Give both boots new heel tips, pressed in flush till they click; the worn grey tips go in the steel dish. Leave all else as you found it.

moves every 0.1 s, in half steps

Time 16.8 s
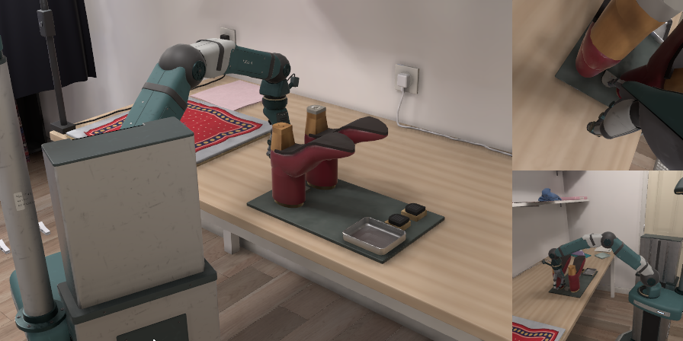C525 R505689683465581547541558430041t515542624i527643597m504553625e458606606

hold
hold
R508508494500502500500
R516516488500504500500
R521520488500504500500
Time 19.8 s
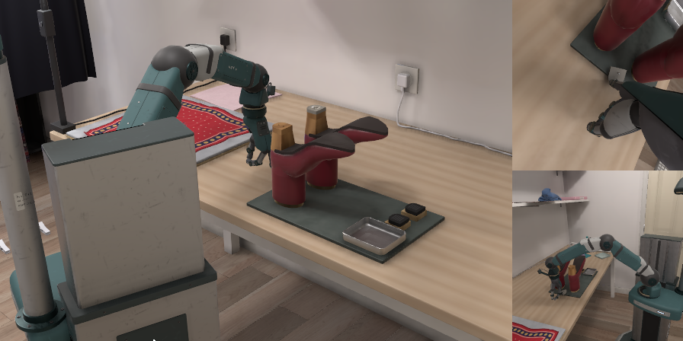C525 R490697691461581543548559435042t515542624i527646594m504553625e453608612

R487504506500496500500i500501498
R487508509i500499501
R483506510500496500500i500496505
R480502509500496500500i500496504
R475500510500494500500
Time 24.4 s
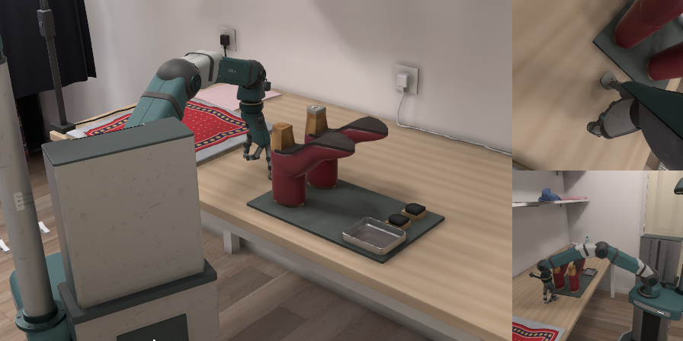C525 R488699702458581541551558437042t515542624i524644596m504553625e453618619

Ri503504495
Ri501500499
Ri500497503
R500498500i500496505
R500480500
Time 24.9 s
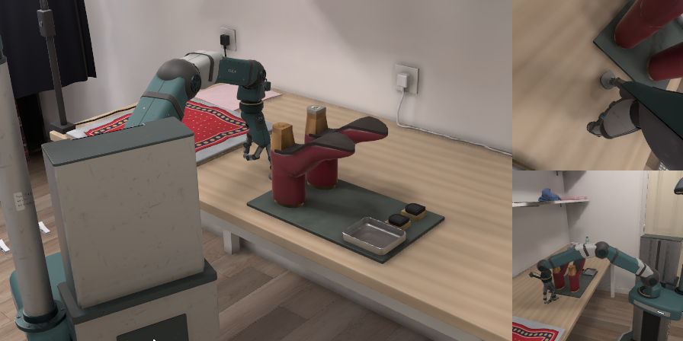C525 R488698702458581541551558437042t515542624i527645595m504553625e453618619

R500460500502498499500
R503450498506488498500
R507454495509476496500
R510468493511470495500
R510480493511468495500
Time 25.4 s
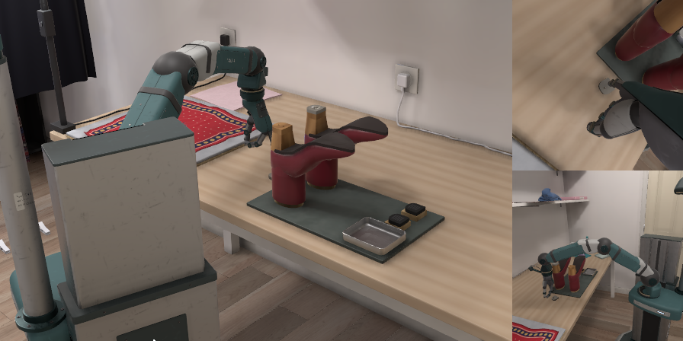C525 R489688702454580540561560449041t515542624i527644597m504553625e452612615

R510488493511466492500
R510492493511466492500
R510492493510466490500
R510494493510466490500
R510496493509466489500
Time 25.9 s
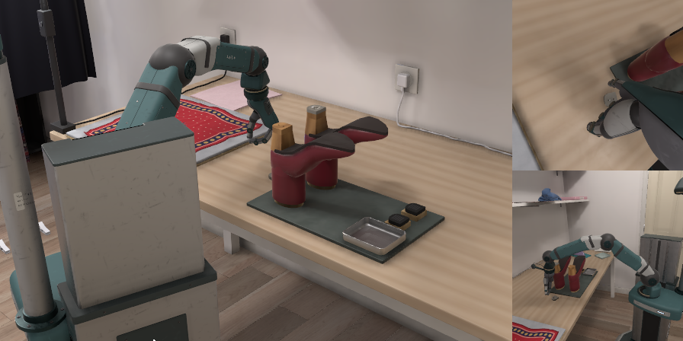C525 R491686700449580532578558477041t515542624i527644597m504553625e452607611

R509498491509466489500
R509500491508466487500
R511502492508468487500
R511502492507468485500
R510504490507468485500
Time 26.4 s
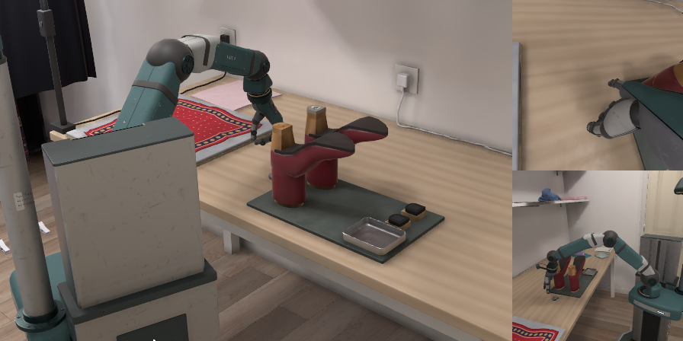C525 R494686697451584522587549507041t515542624i527644597m504553625e451603607

R510506490507468483500
R512508489507468483500
R512510489505468482500
R512510489505468482500
R514510488503470480500
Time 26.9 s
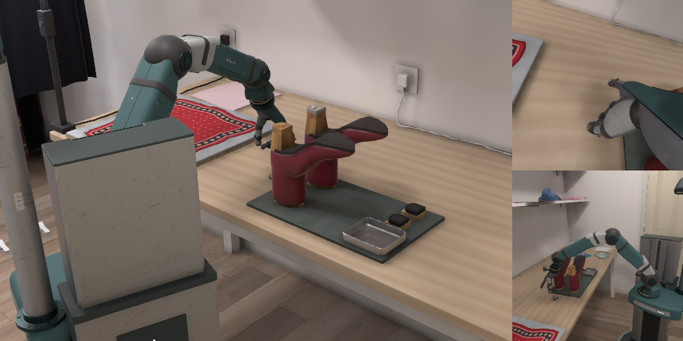C525 R497688694459590513587534536041t515542624i527643597m504553625e451600603

R514512488503470480500
R514514488502470479500
R514516488502470479500
R512516486502470479500
R512516486501472477500
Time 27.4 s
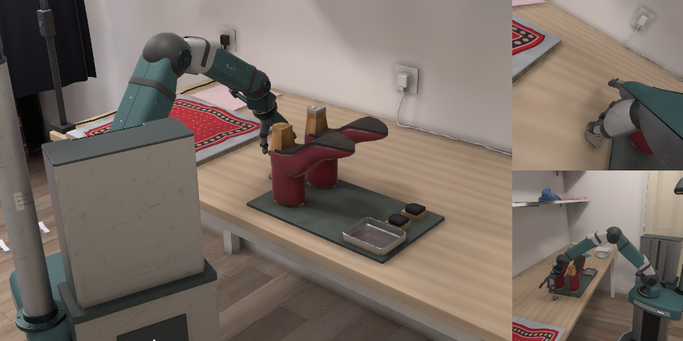C525 R502692691475597506578517560041t515542624i527643597m504553625e451598601

R512516486501472477500
R512518486500472476500
R512518486500472476500
R514516488498474477500
R507510493500484486500
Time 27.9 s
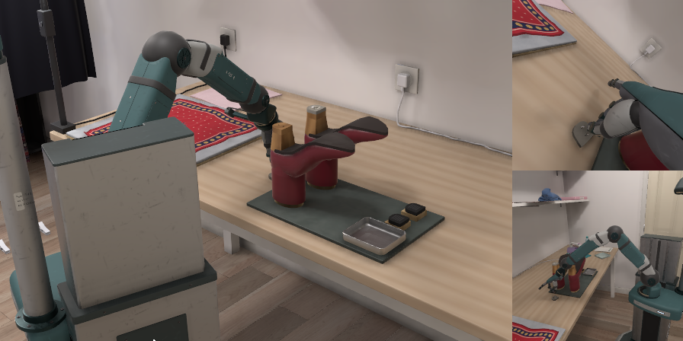C525 R506697687495600502562501578041t515542624i527643597m504553625e451597599

R502504496
R500498500500500500500
hold
R500500500
Rt500501500
Rt500496501i498495505m500497497
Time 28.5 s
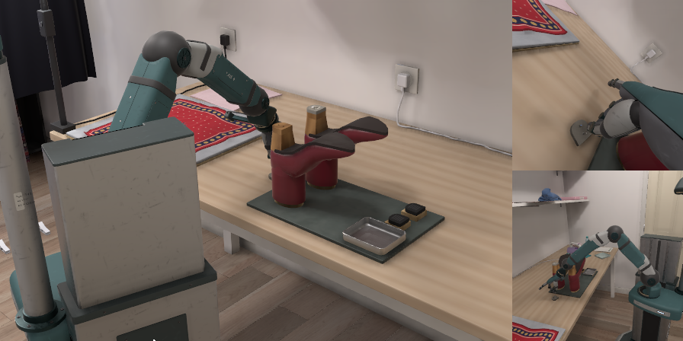C525 R506697687497600502560500580041t515542624i527643597m504553625e451597599

Rt500479503i494486514m501489485
Rt500464503i490471522m502486466
Rt501460500i491470520m502493457
Rt500463496i494480512m501502467
Ri498490505
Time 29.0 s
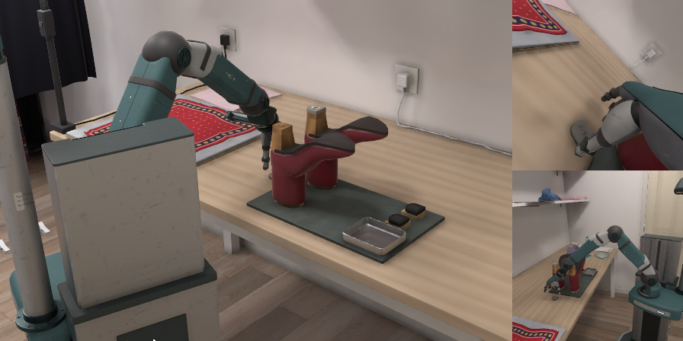C525 R506697687497600502560500580061t516500626i516612621m506541580e451597599

Ri499494503m500502495
Rm500501498
Rt500509501i499492503
Rt500516500i499484502
Rt500515498i500484499
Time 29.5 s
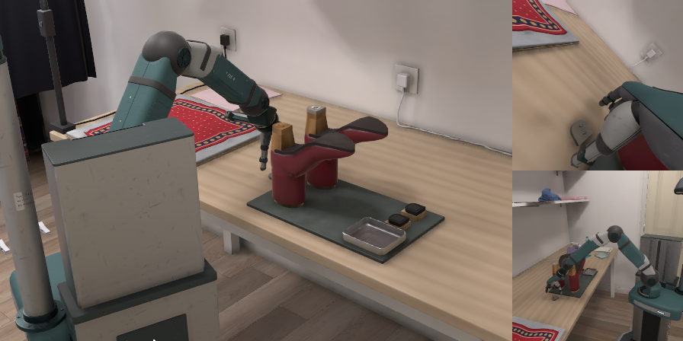C525 R506697687497600502560500580059t515497624i515599625m506544574e451597599

Rt500511494i500488496
Rt500511487i500489485
Rt501511491i500491493
Rt500512499i501488497m500500498
Rt500500497i501498494m500499500
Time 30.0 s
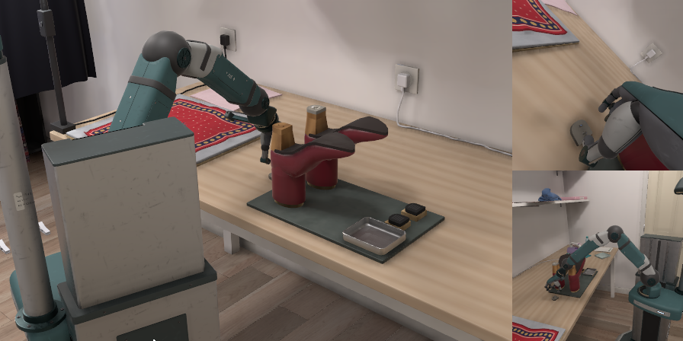C525 R506697687497600502560500580030t516516614i515579616m506544574e451597599

Rt500502496i501499499
Rt500510493i501492498m500500498
Rt500499499i500502500m500501500
Rt500504500i500494496m500500498
Rt500493498i499506495m500500502
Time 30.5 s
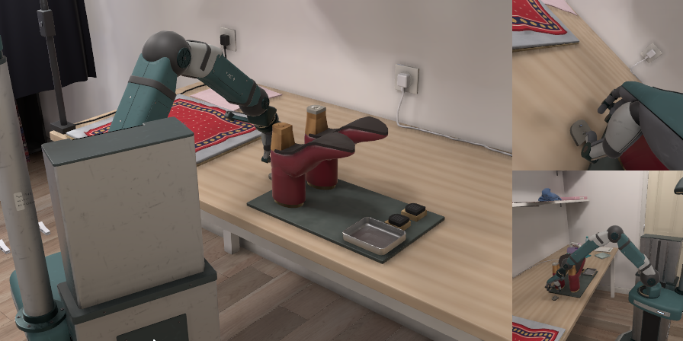C525 R506697687497600502560500580024t516520610i516574612m506544573e451597599

Rt500500499i500501500m500500501
Rt500495498i499506498
Ri500503499
R500504500
R503530498503510505500
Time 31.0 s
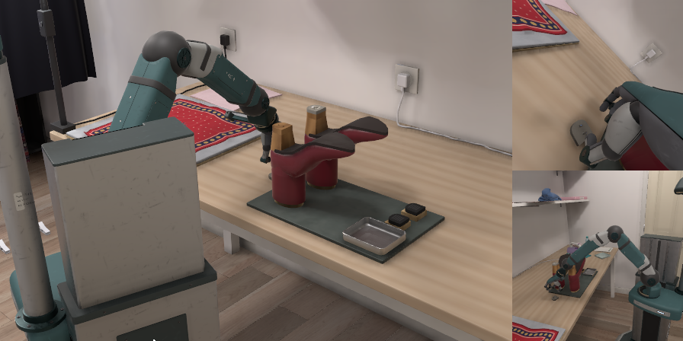C525 R506698687497600502560500580030t516516608i516578609m506544574e451597599

R506554498509518509500
R506564498509516509500
R505556497505512507500
R503542498502506503500
R502528499
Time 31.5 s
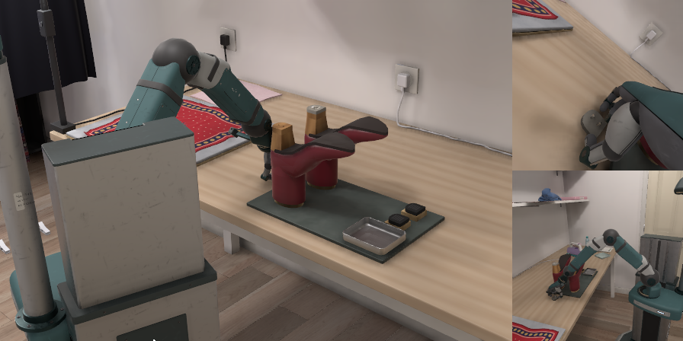C525 R507711686491599508569500572031t516515608i516579609m506544574e455603604

R500514500
hold
R500504500
hold
Rt501503499i501495499
Rt501504499
hold
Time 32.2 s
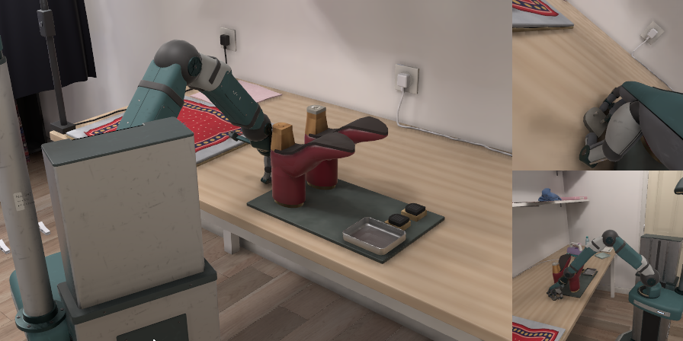C525 R507713686492599508569500572027t516517607i517575608m506544574e456604604

Rt500505500i500495500
Ri500495500
Rt499500500i500499500
Rt500502499i500498499m500500498
Rt500503499m500500497
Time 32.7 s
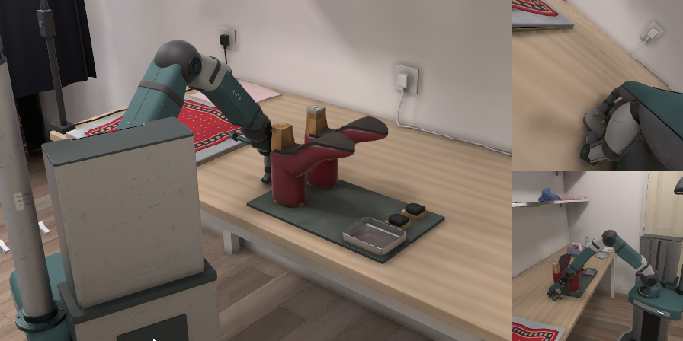C525 R507713686492599508569500572024t516519606i517573608m506544573e456604604

Rt501504499i501496499m500500497
Rm500500497
Rm500500497
R500494500
R500484500m500500497
R500472500
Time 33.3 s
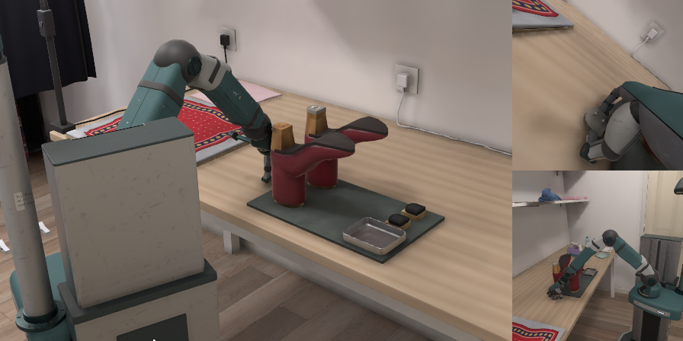C525 R507712686492599508569500572023t517520606i517573608m506544568e456603604

R500464500m500500497
R500456500
R500456500
R500470500
hold
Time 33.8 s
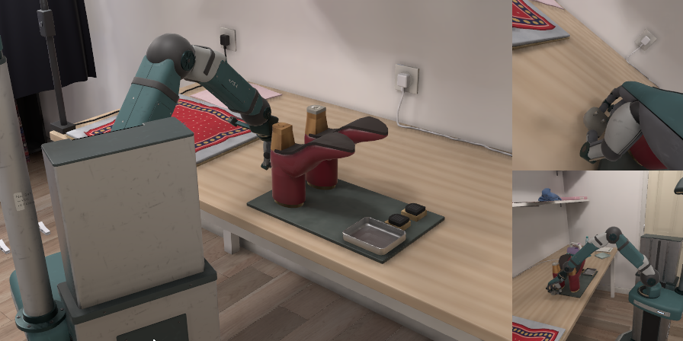C525 R507702686492599508569500572023t517520606i517573608m506544565e453599600

hold
R500500500
R499494498502500499500
R495468496505498494500
R491438494509494489500
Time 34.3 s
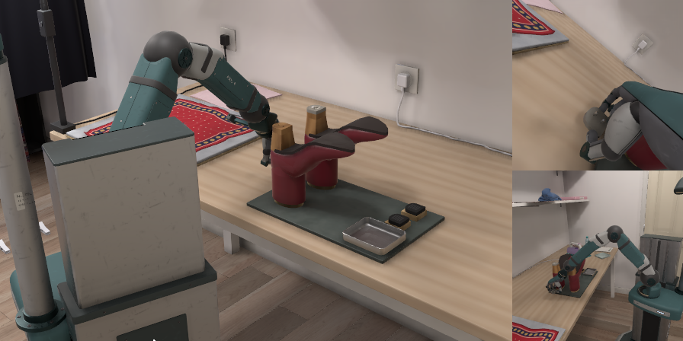C525 R507698686495599510568496573023t517520606i517573608m506544565e452597599

R486412490512490482500
R485400489514490478500
R485394486515490477500
R487394482515492477500
R494396470518494477500
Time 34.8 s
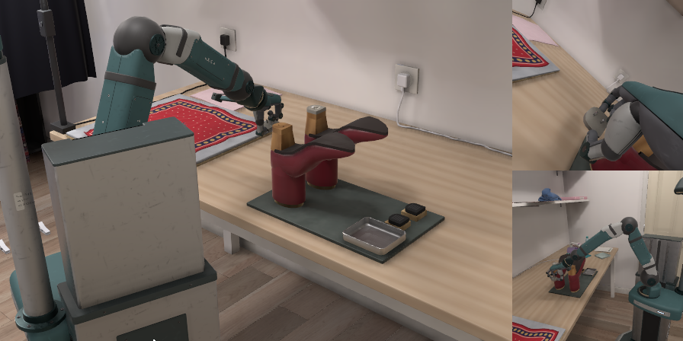C525 R504671682513596525559473576023t517521606i517573608m506544565e441586584

R502402457518498477500
R511412443517504478500
R522424433516508481500
R531436422517512483500
R536446416516516484500
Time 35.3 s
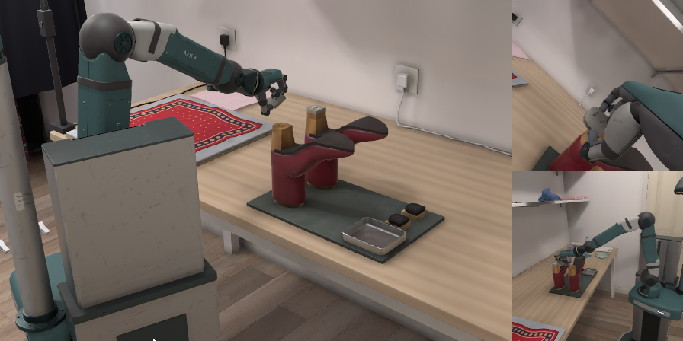C525 R510649666532587538556450566023t517521606i517573608m506544565e429580565

R535458421512516486500
R532470434510514490500
R521484461
R508494484502504499500
R505498497
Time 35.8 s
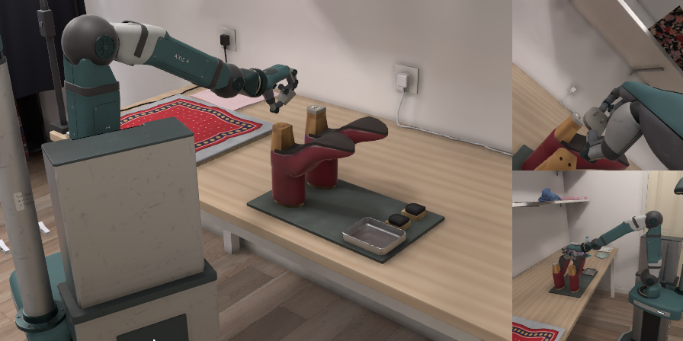C525 R515643655540582541558443558023t517521606i517573608m506544565e424579558

hold
R502500499499500498500
hold
B497500500
B490500500
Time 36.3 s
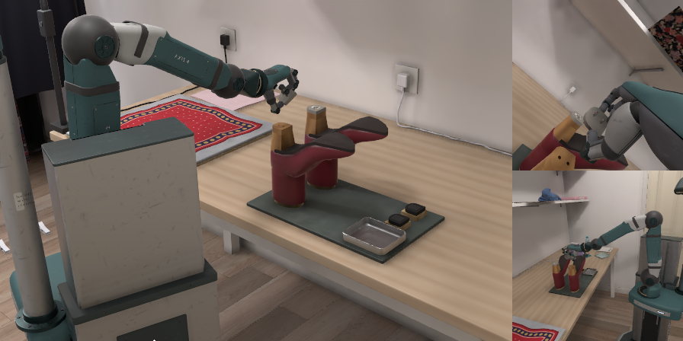C525 R515643654541582540558443558023t517521606i517573608m506544565e424579557

B479500500
B467500500
B457500500
B448500500
R500500500 B441500500
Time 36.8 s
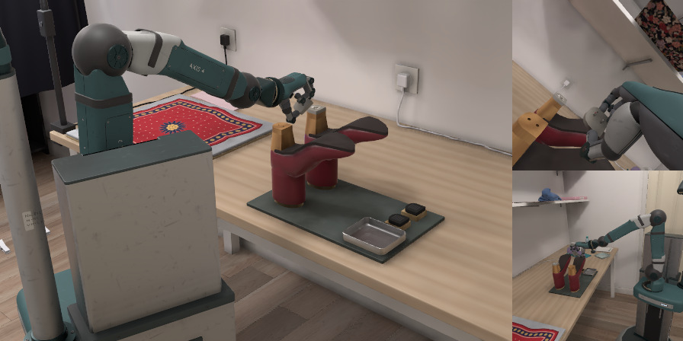C525 R525643635541582540558443558023t517521606i517573608m506544565e432579541

B436500500
B433500500
B433500500
B434500500
B437500500
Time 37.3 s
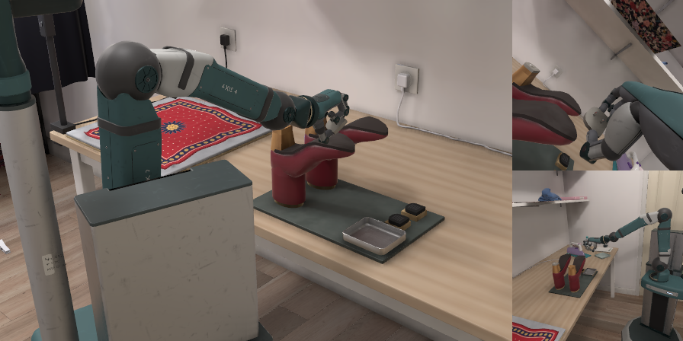C525 R541643604541582541558443558023t517521606i517573608m506544565e448579510

B442500500
B449500501
B458500501
B468500500
B480500500
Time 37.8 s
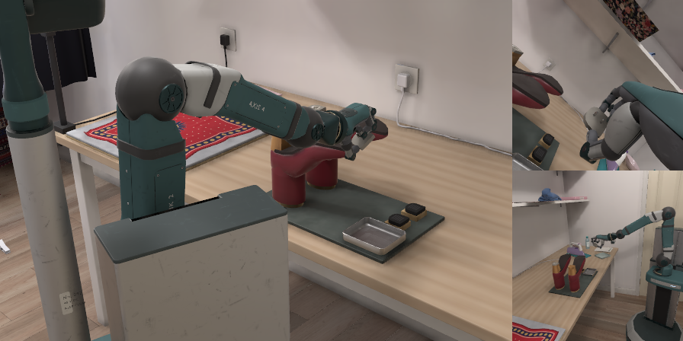C525 R552643583541582541558443558023t517521606i517573608m506544565e460579487

B491500500
hold
hold
hold
hold
hold
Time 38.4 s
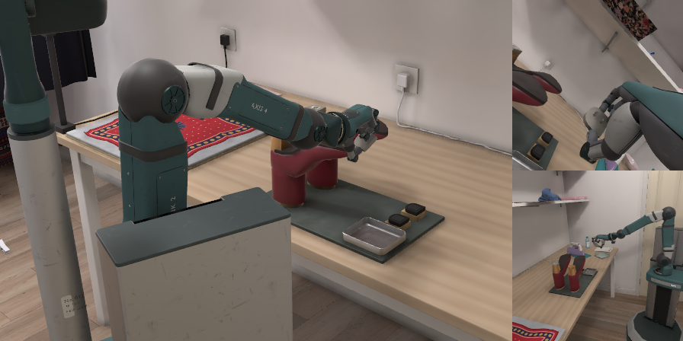C525 R552643582541582541558443558023t517521606i517573608m506544565e461579485

R505530514497498502500
R511560526493498507500
R515586538490498510500
R516594543490496510500
R516598543490496510500
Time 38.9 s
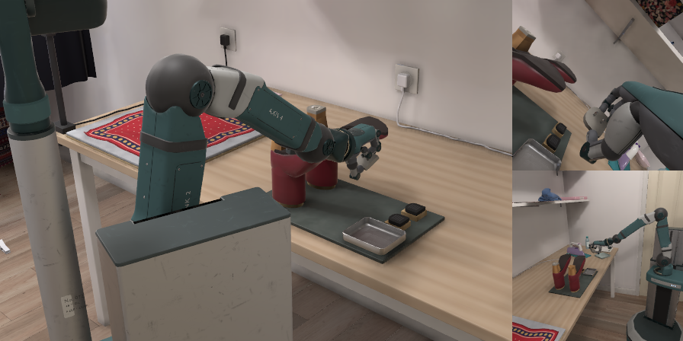C525 R555660589535587536559450563023t517521606i517573608m506544565e471581496

R517600545489496512500
R517600545489498512500
R516600543490496510500
R515602538491498509500
R515602531493498507500
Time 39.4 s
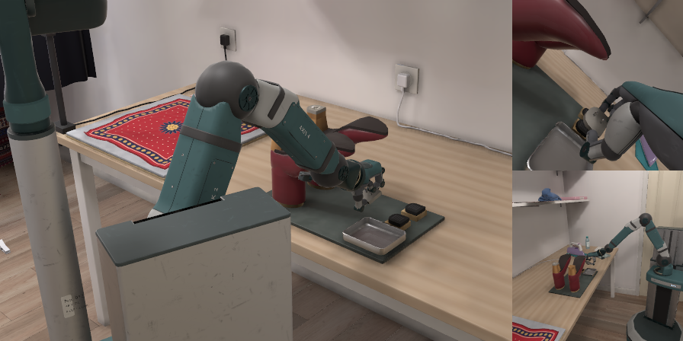C525 R559687600525593528562463569023t517521606i517573608m506544565e487590515

R511592522495498503500
R506578513
R502556506500500500500
R502538503
R501518502
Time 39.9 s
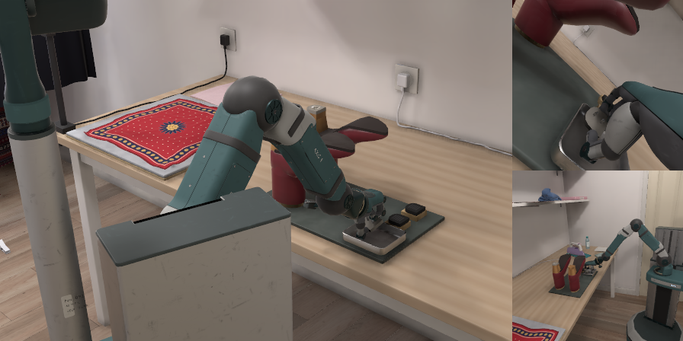C525 R560706604523594526562466570023t517521606i517573608m506544565e495599525

hold
hold
Rt500502500m500501499
Rt500501500i500499500m500501500
Rt500499500i500501500m500499500
Rt499497500i500503500m500499501
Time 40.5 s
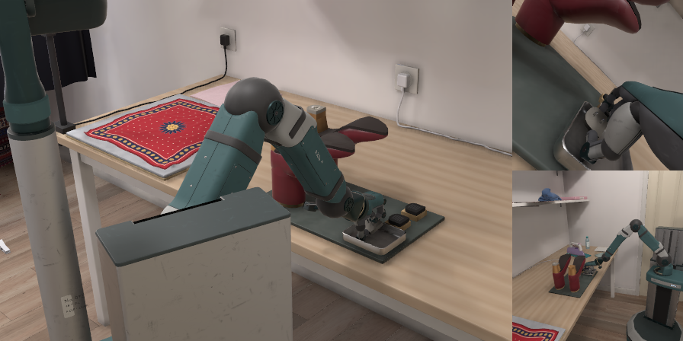C525 R561706604523594526562466570024t517520607i517574608m506544565e495600525

Rt499495501i499505500
Rt497491505i498508505m500500504
Rt498492505i498506504m500500506
Rt498493505i499503503m500500506
Rt498494503m500500505
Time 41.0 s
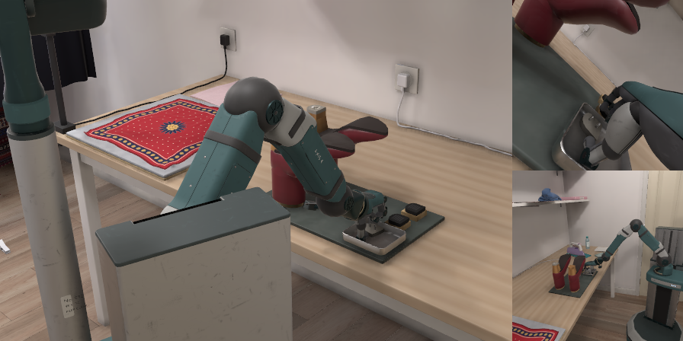C525 R561706604523594526562465570034t515513611i515582612m506543571e495600525

R499492498
R499476498m500500502
R503450500498500501500t500498500
R511436502495500503500t502503499
R536448506487504509500t502504498
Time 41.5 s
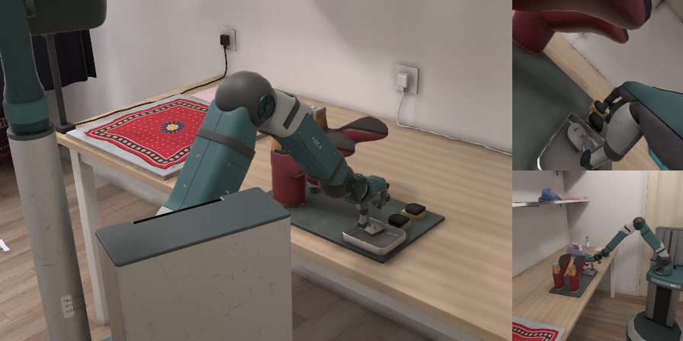C525 R562695604521595523563469571037t514510612i515582612m506543574e492596521

R563470509478506518500
R575490509473506521500
R573502507476506522500
R565506505479506519500
R552506505483504514500
